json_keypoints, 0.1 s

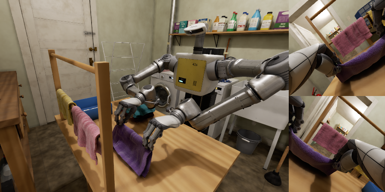R 716 22 898, 56 4 -83, 82 6 57, 1, tips 17 40 134, 24 56 135, 6 58 136, -11 49 130. L 721 217 899, 56 -5 -82, -82 6 -57, 1, tips 17 -41 134, 25 -58 135, 7 -58 135, -12 -55 130. Base. Camera 1026 521 1252, -63 -69 -34, -75 66 4
{"right": {"points": [647.9, 17.6, 997.1, 706.7, 21.4, 892.1, 724.4, 22.6, 904.2], "thumb": [16.7, 39.7, 134.2], "index": [24.3, 56.3, 135.5], "middle": [5.8, 58.4, 135.6], "ring": [-11.1, 49.1, 130.4]}, "left": {"points": [652.9, 223.0, 997.9, 712.1, 217.8, 893.1, 729.3, 216.4, 905.0], "thumb": [17.0, -40.7, 133.7], "index": [24.7, -57.6, 135.1], "middle": [7.0, -58.2, 135.1], "ring": [-11.6, -54.8, 129.9]}, "base": [0.0, 0.0, 0.000]}

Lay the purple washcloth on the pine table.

{"right": {"points": [623.4, 17.9, 980.1, 682.8, 21.6, 875.4, 699.4, 22.8, 886.8], "thumb": [18.8, 60.3, 126.1], "index": [22.1, 44.4, 130.5], "middle": [6.2, 52.7, 132.4], "ring": [-11.1, 49.9, 130.4]}, "left": {"points": [627.5, 223.2, 980.0, 688.1, 218.0, 876.0, 704.7, 216.7, 887.8], "thumb": [19.0, -59.0, 126.6], "index": [22.6, -46.4, 130.4], "middle": [6.5, -51.7, 132.2], "ring": [-11.6, -55.4, 130.3]}, "base": [0.1, 0.0, 0.000]}
